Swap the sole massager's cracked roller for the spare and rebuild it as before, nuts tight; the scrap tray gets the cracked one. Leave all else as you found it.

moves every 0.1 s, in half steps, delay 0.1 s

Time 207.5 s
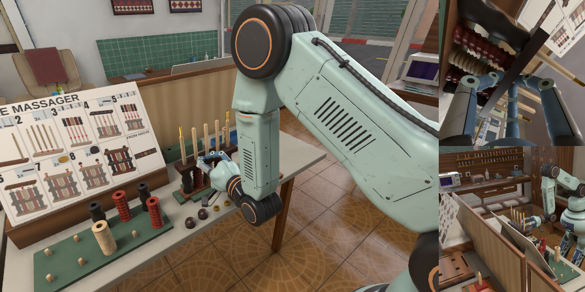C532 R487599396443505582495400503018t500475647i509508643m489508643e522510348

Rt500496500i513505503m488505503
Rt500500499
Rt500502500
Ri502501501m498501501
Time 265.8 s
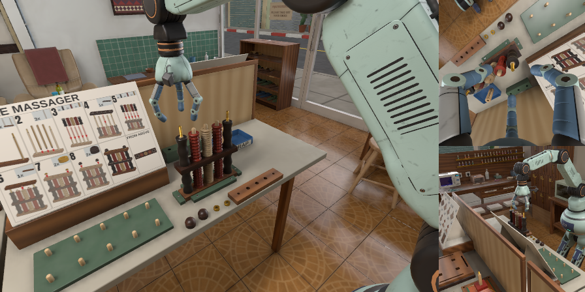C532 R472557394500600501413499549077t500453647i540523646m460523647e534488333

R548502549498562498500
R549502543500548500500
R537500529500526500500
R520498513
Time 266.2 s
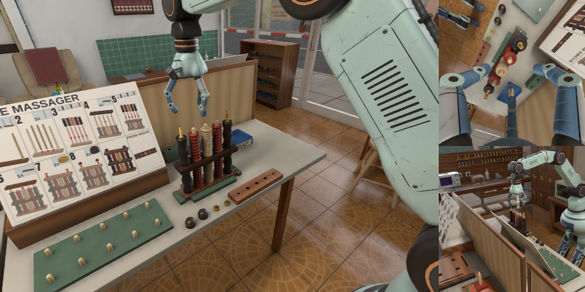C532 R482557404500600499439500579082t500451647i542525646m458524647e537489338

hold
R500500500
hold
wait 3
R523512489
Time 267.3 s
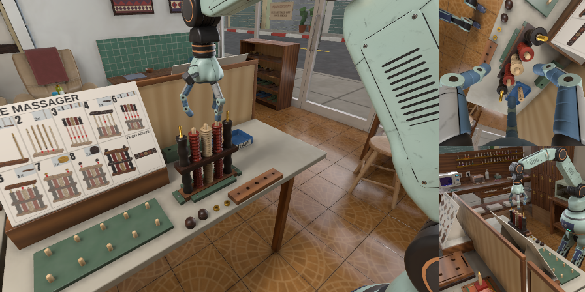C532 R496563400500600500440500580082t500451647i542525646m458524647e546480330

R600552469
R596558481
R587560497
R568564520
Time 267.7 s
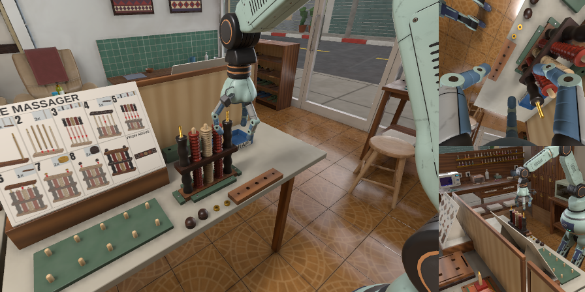C532 R515573394500600500440500580082t500451647i542525646m458524647e553476325

R546570538502500500500
R530588538
R521604531
R513612520
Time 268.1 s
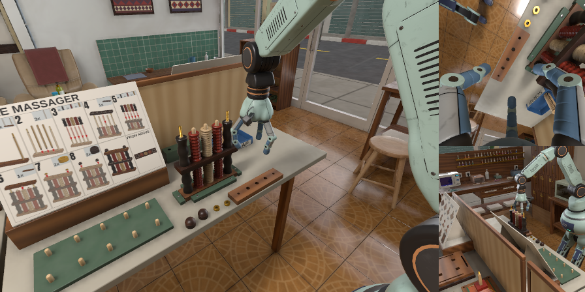C532 R527592401500600500440500580082t500451647i542525646m458524647e553482337

R508608511
R503586504
R500558500
R500530500
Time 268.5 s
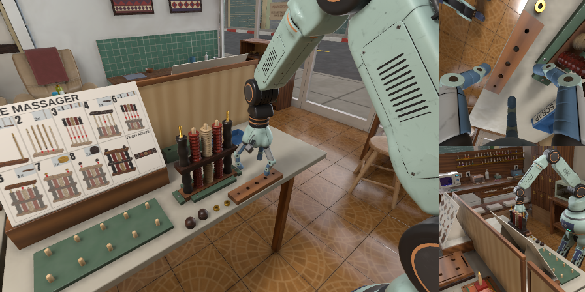C532 R528611404500600500440500580082t500451647i542525646m458524647e550489345

R500510500
hold
hold
hold
R498520498
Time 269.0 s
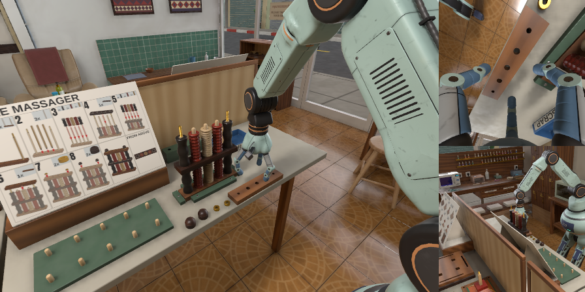C532 R528615404500600500440500580082t500451647i542525646m458524647e549491347

R498542498
R500546498
R500538500
R500532498
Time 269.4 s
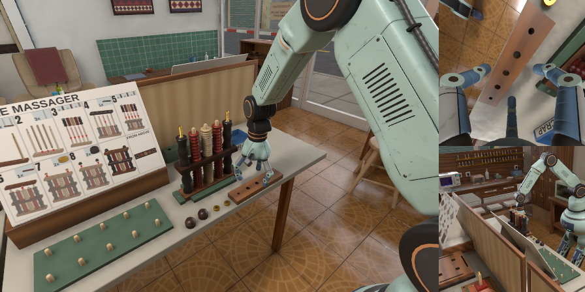C532 R528622403500600500440500580082t500451647i542525646m458524647e547494350

R500524498
R500514500
hold
hold
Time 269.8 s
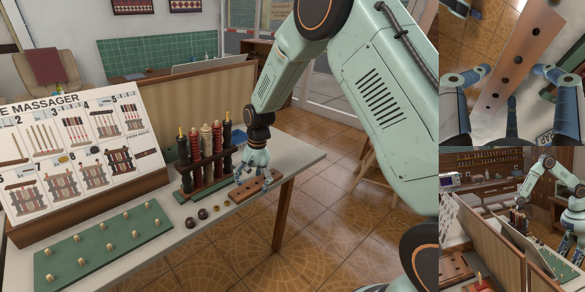C532 R528628403500600500440500580082t500451647i542525646m458524647e546497353

Rt500506500i495497500m505497500
Rt500512500i490494500m510494500
Rt500505500i497498500m503498500
Rt500503499i495497499m505497499
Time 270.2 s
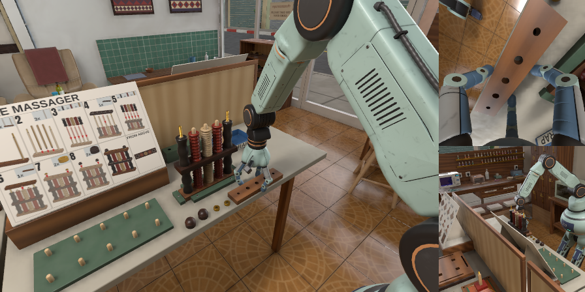C532 R528627403500600500440500580069t500458647i536521646m463521647e546497353

Rt500507498i491494498m509494497
Rt500513497i485491496m515490496
Ri488492497m512492497
R500500500t500518496i489490497m511490497
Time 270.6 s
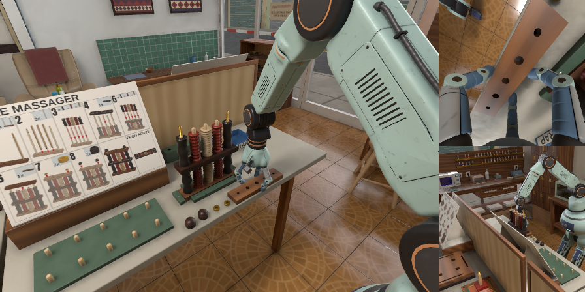C532 R528628403500600500440500580058t500458646i528519645m471519645e546497353

Rt500519496i494490498m507490498
Rt500517496i496489498m505489498
Ri497488498m504488498
R500498500
R500482500i497487498m503487498
R500460500
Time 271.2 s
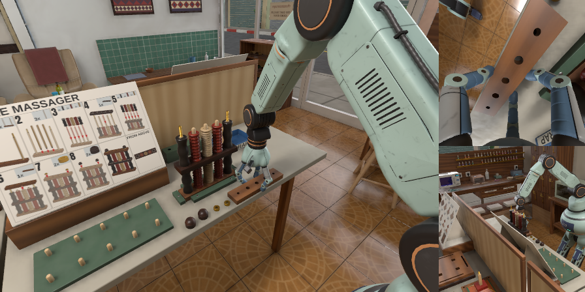C532 R528627403500600500440500580055t500458646i526519645m474519645e546497353

R500440500i498487498m502487498
R498424500
R496406501i499487498m501487498
R494390499
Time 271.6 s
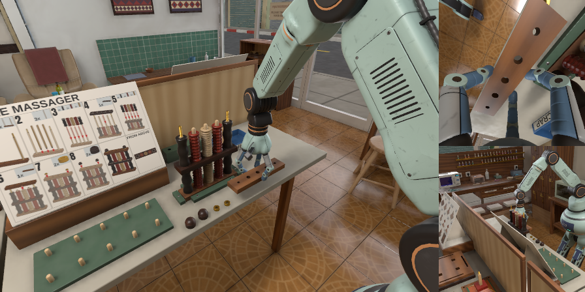C532 R527610403500600501440499580055t500457646i526517645m474517645e550488344

R489384496
R483388492
R472390490
R461392486
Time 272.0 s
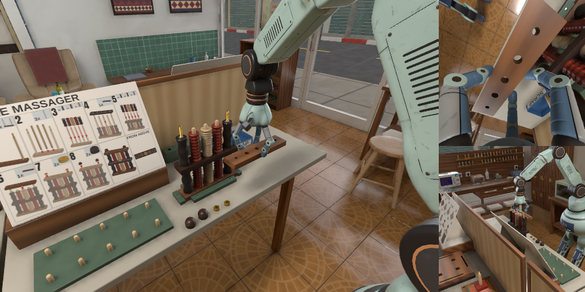C532 R525588402500600501440499580055t500457647i526517645m473517645e553481335

R445400486
R432410490
R423416499
R419420510
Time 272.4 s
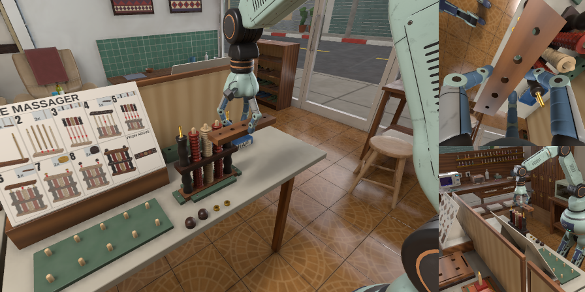C532 R512567399500600501440499580055t500457647i526517645m474517645e553477327

R414426521
R415438527
R427460525
R438484521
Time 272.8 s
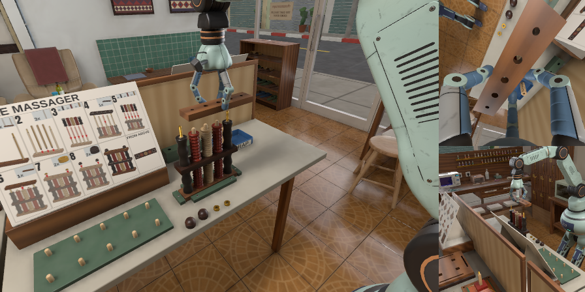C532 R494552404500600500440500580055t500457647i526517645m473517645e545482332

R458516514
R475538510i500488498m500488498
R490544503
R498540500
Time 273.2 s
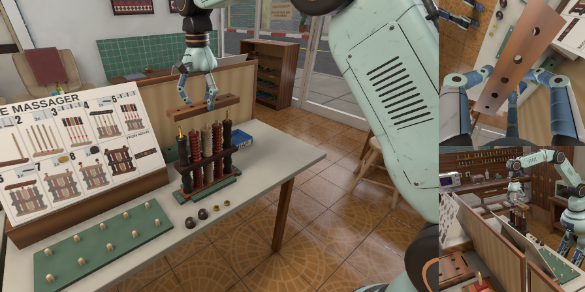C532 R486557406500600500440500580055t500457647i526517645m473517645e538489338

R500524500
hold
hold
hold
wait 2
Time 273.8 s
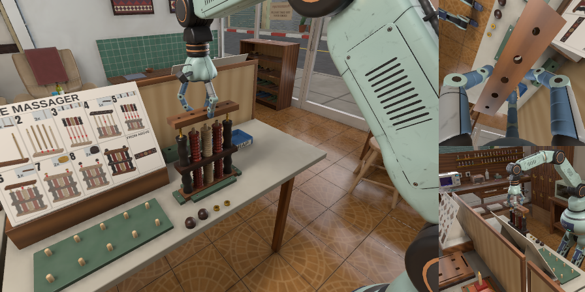C532 R486560407500600500440500580055t500457647i526517645m473517645e538489338

hold
R500502500
R500506498
R500510498502500498500
R500510498
R500512500502500500500
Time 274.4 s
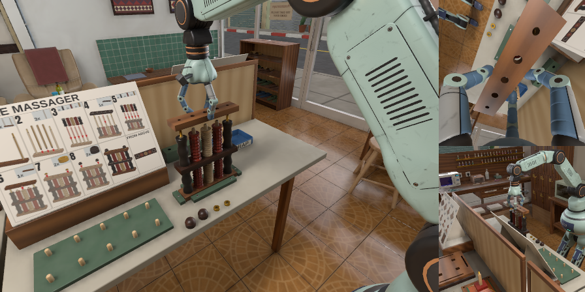C532 R486562406501600501440500580055t500457647i526517645m473517645e538489338

R500512500
R500510500
R500510500
R500510500
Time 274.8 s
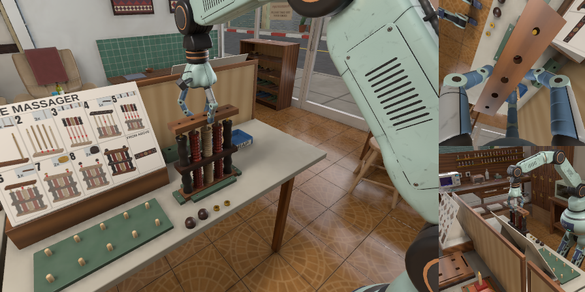C532 R486564406500600502440499580055t500457647i526517645m473517645e538489338

R502510500
R502512500
R500512500
R500510500
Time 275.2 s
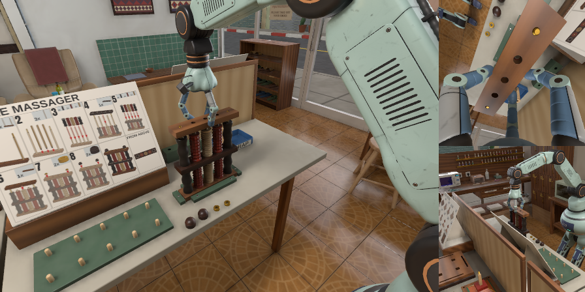C532 R486567406500600502440499580055t500457647i526517645m473517645e538489338

R500510500
R500510500
R500512500t500517496i498493498m502493498
R500510500t500508499i499496500m500496500
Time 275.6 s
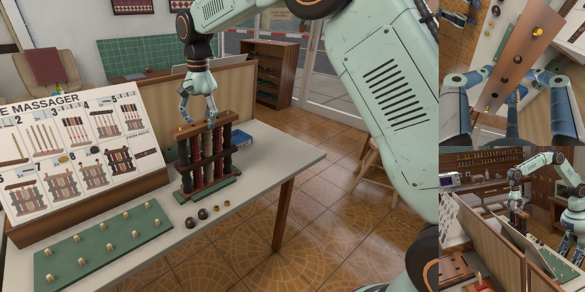C532 R486570406500600502440499580055t500457647i526517645m473517645e537489338

Rt500499500i501500500m499500500
Rt500497500i503501500m498501500
Rt500496500i505502500m496501500
Rt500491500i515507501m485507501
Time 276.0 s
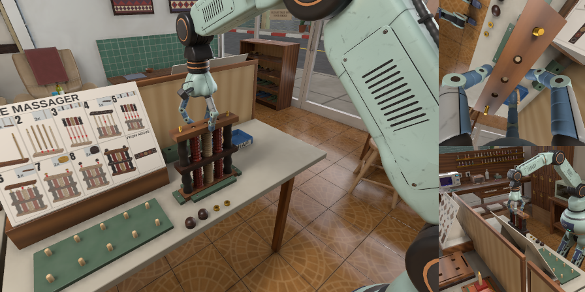C532 R486570406500600502440499580059t500454647i528519645m472519646e537490339

Ri515506501m484507501
Rt500498500i510504501m489505500
Rt500504500
hold
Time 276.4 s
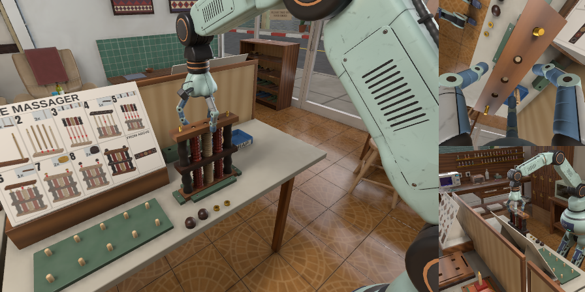C532 R486570406500600502440499580083t500449647i542524646m458525646e537490339

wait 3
Rt500497501i503501501m498501501
Rt500488502i511506502m490505502
Rt500479502i521512502m480511502
Rt500476500i524514499m476514500
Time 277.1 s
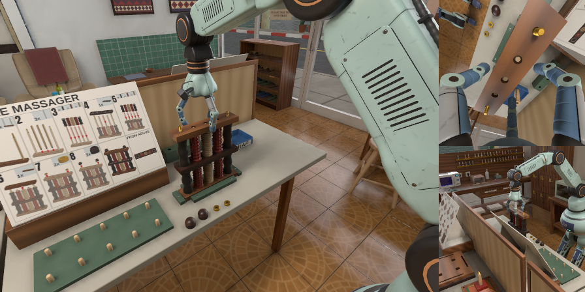C532 R486570406500600502440499580090t500447648i545526648m454527647e537490339

Rt500479498i518511498m481511498
hold
Ri504502499
hold
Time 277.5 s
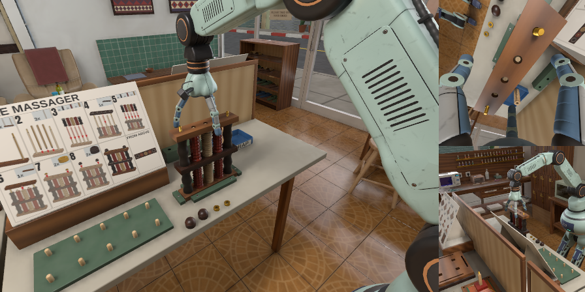C532 R486570406500600502440499580142t500419647i570541647m430540647e537490339

Rt500501500i499499500m501499500
R500480500
R500452500t500502500m502499500
R505436493500502500500t500511500i490494500m510494500
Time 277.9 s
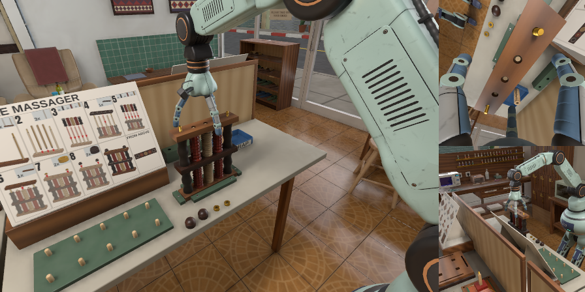C532 R486569407500600502440499580142t500419647i570540647m430540647e538489338

R510434486500508500500
R524454468500512500500t500510499i491495499m509495499
R537482448498512500500t500506499i492495499m509495499
R550512430498514500500t500506500i491495500m510495500
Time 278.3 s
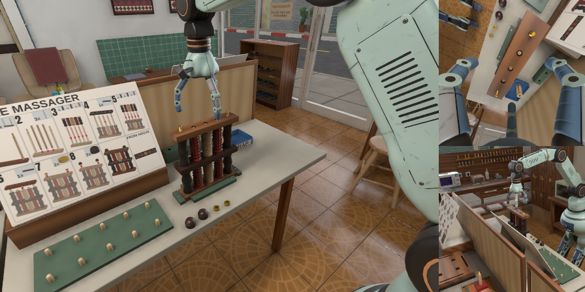C532 R488556403500600502445498583122t500430647i559534647m441534647e541485334

R557536421500516498500t500505500i490494500m511494500
R552550427500512498500t500506500i490494500m511494500
R540554443498510500500t500508500i490494500m510494500
R525570464498508500500t500508500i490494500m510494498
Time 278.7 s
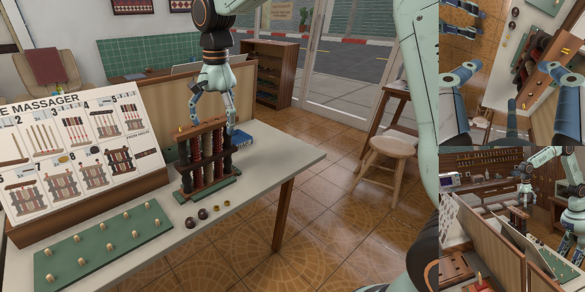C532 R500563387500600502453499588099t500438647i548528647m453527647e550475321

R513588480t500509500i490494496m510494494
R506606489498508498500t500509500i490494492m510494491
R503612493498514500500t500509500i488494487m512493489
R503616495500516500500t500511496i490494490m510494492
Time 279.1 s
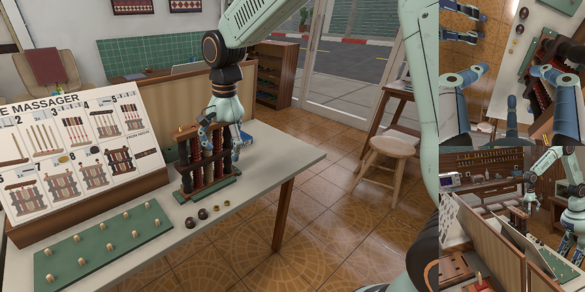C532 R503581382501600501458500591071t500449647i535520643m466520641e549476323

R504616497500516500500t500512491i491495494m509495495
R502616498500516502500t500511489i492495498m507496498
R500612498500516502500t500512490m505497499
R502592498500512500500t500510494
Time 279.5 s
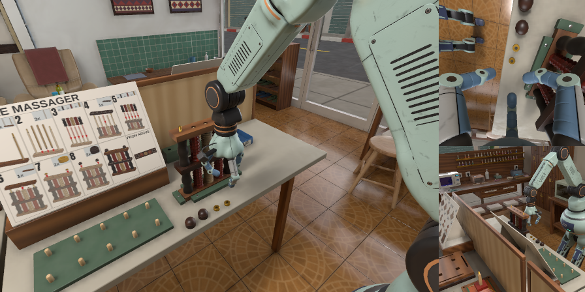C532 R504607381501600500470500595044t500463639i523513633m477513633e542484333

R502566500t500508497
R500538500502502502500t500505499
Rt500504500
Rt500494502
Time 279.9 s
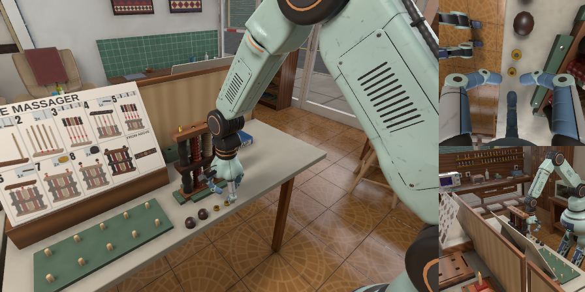C532 R504622381500600500475500597032t500474633i520511633m480511632e536491340

R500500500t500502500
hold
hold
hold
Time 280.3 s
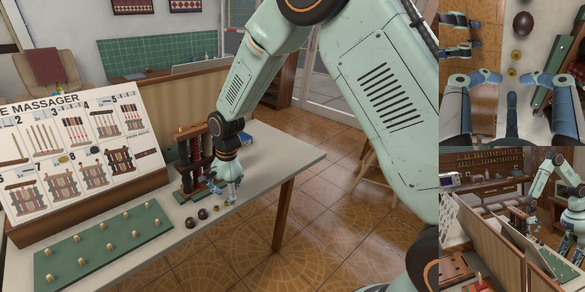C532 R504622381500600500475500597030t500476633i520511633m480511632e536491340

R500518500
R500536500
R498540500
R498532500
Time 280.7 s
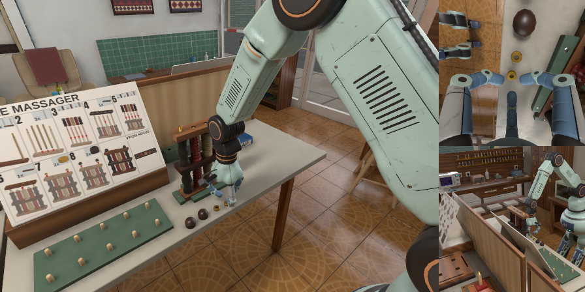C532 R504627381500600500475500597030t500477633i520511633m480511632e534495342

R500526500
R500522500
R500514500
hold
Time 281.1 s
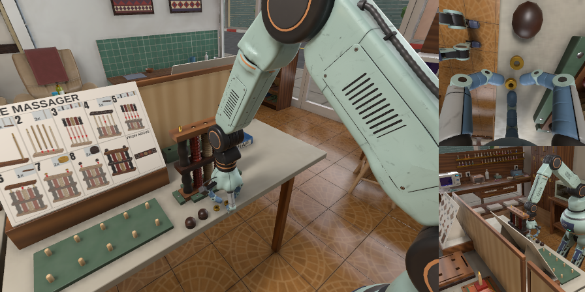C532 R503632381500600500475500597029t500477633i520511632m480511632e532497344

hold
Rt500510500i491495500m509495500
Rt500501499i498499499m502499499
Rt500503498i495497497m505497497
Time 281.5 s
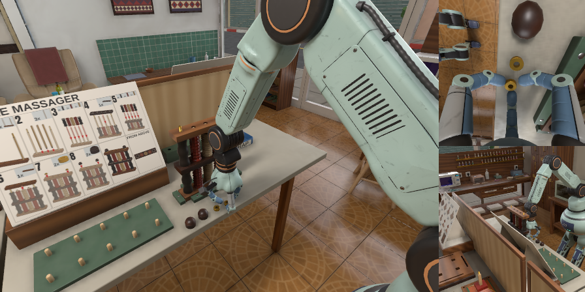C532 R503632381500600500475500597020t500482632i516509632m484509632e532497344

Rt500504498i493496496m506496496
hold
Ri495497498
Rt500503499
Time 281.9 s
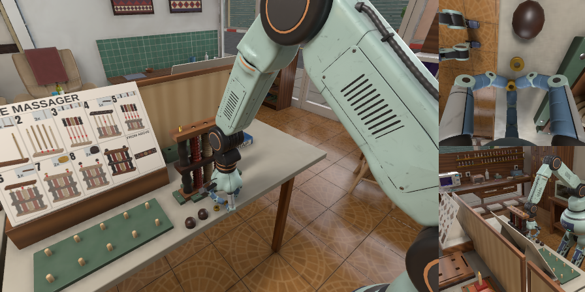C532 R503633381500600500475500597015t500484631i513507630m487507630e532497344

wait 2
R500492500
R500482500
R500472500
R500466500
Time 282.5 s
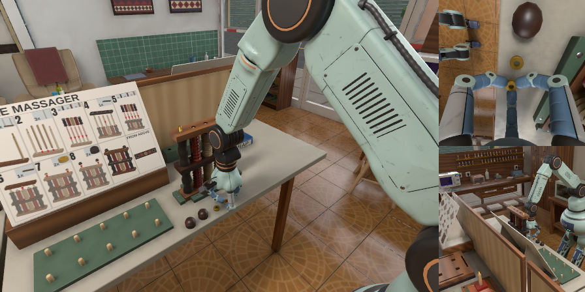C532 R503630381500600500475500597015t500484631i513507630m487507630e533495343

R500446500498496500500
R500424500498492500500
R498404500500488500500
R494394501500484500500
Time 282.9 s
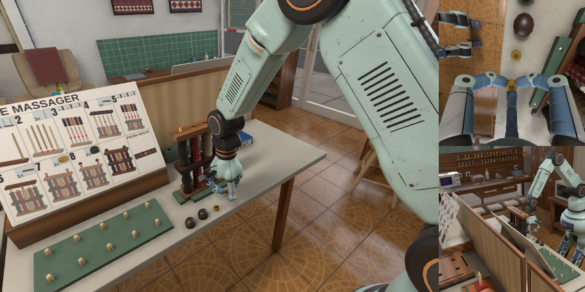C532 R503617381500600500471500596015t500484631i513507630m487507630e539487336

R490388500500484500500
R488388498498486498500
R479392495498488498500
R467396497500490500500
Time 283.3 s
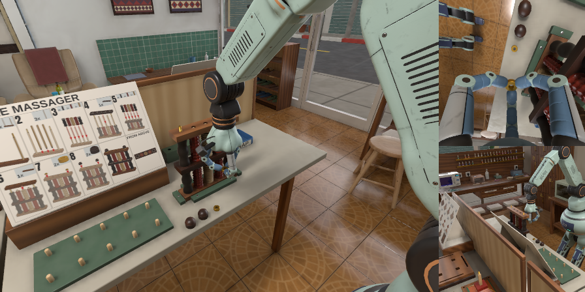C532 R502595381500600500462500592015t500484631i513507630m487507630e545480328

R452402501500488500500
R439410509498488498500
R429420523498486498500
R424428536500484500500
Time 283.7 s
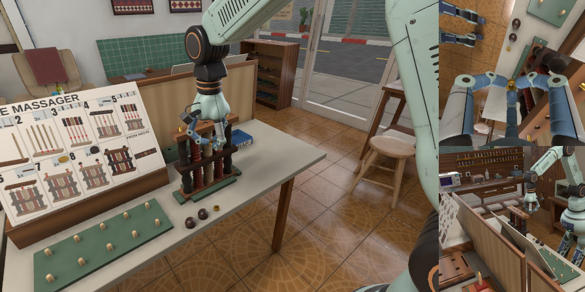C532 R490571381500600500453500588015t500484631i513507630m487507630e545478324

R423440542500484500500
R427452541500486500500
R443478535500488500500
R461504524500492502500
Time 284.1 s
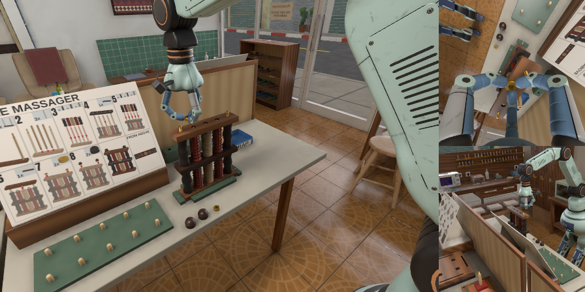C532 R476559389501600500444501583015t500484631i513507630m487507630e537484329

R480524513500496502500
R493532505
R500524500500498500500
hold
